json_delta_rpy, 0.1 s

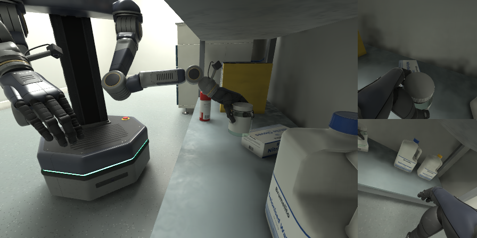R 503 -114 220, 5 12 -99, 91 40 9, 96, tips 15 -12 123, 21 106 124, 4 106 125, -13 107 122, -28 104 102. L 576 419 158, 67 -10 -73, -14 -99 0, 71, tips 16 -5 124, 21 -90 125, 4 -92 125, -13 -90 121, -27 -85 110. Camera 927 -90 374, -78 52 -36, 56 83 -1

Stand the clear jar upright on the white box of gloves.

{"left": {"position": {"x": 6.1, "y": 22.6, "z": 4.1}, "rotation": {"roll": 0.1, "pitch": 0.1, "yaw": 2.6}, "grip": 0.59}}
